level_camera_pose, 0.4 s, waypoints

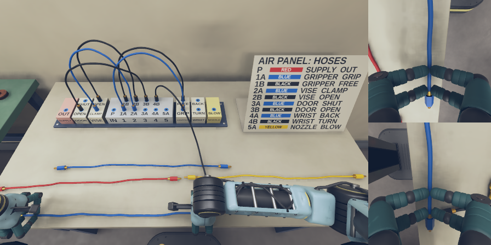R 50 622 96, -1 100 0, -1 0 100, 0, tips 19 -8 109, 19 8 109, -19 10 109, -19 -9 109. L -463 622 89, 0 100 0, 1 0 -100, 0, tips 19 8 109, 19 -9 109, -19 -10 109, -19 9 109. Base. Head 0 54. Camera 643, 0 81 58, 100 0 0
R512655274499600500499500600000t500500500i500500500m500500500r500500500 L384655272500600500501500400000t500500500i500500500m500500500r500500500 B500500500 E500500

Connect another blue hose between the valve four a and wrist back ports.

R512638274499600500499500600000t500506496i500491494m500491494r500509494 L385639272500600500501500400000t500494495i500509493m500510493r500490493
